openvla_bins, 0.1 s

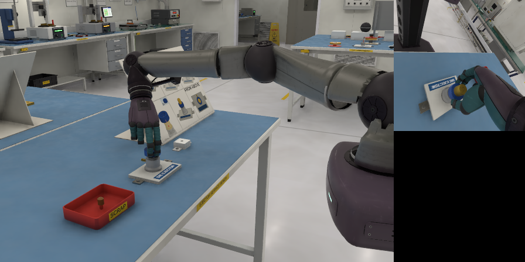R -120 49 1026, 1 95 32, 24 31 -92, 36, tips 15 21 124, 24 72 125, 6 71 125, -10 40 62, -21 39 56. Base. Camera 444, -1 -95 -32

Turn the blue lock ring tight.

128 129 128 130 165 141 56 127 123 131 128 130 129 128 130 130 128 128 127 128 128 128 128 128 128
